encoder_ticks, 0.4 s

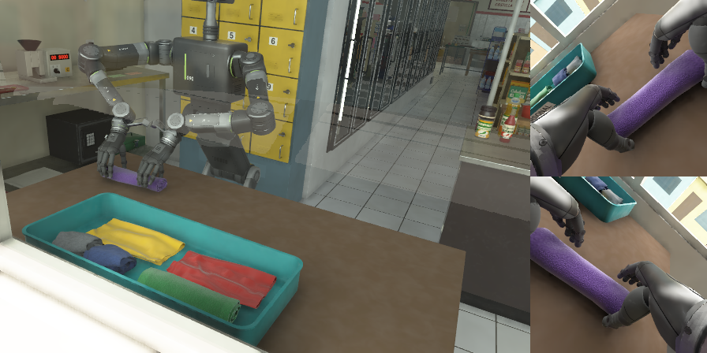R joints 87 28 -122 101 30 -47 98, 492 -61 835, 3 9 -100, 98 21 5, 83, tips 15 -3 124, 21 95 126, 4 96 125, -13 97 121, -27 93 108. L joints 62 37 -90 106 25 -65 81, 476 88 835, 3 -8 -100, -100 7 -4, 83, tips 15 2 124, 21 -96 126, 4 -96 125, -12 -97 121, -27 -93 108. Torso joints 334. Base. Camera 1576 1057 1463, -84 -39 -38, -46 89 9
3044,2363,661,3199,2388,1516,3165,83,15,-3,124,21,95,126,4,96,125,-13,97,121,-27,93,108,2757,2465,1025,3257,2330,1307,2969,83,15,2,124,21,-96,126,4,-96,125,-12,-97,121,-27,-93,108,334,0,0,2048

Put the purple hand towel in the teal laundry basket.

3025,2359,663,3180,2381,1529,3164,84,15,-3,124,21,96,125,4,96,126,-13,97,121,-28,97,106,2744,2461,1022,3242,2317,1319,2971,84,14,3,124,21,-96,126,4,-96,125,-12,-97,121,-28,-97,106,334,0,0,2048
